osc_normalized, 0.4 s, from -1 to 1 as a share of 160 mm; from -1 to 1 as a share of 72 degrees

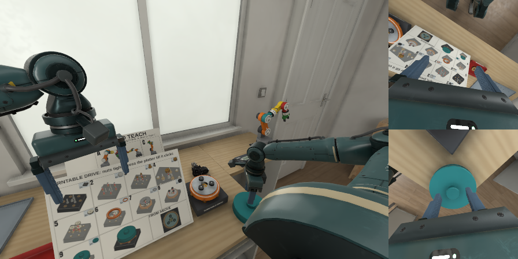R 265 -526 88, 0 -1 -100, 61 -79 1, 58. L 412 -65 356, 0 0 -100, 0 100 0, 110. Base. Camera 97 -62 576, 68 -62 -40, -67 -74 0

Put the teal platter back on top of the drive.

[-0.063, -0.032, -0.074, -0.001, -0.003, -0.029, -0.06, 0.000, 0.000, 0.000, 0.000, 0.000, 0.000, -1.00, 0.000, 0.000, 0.000]
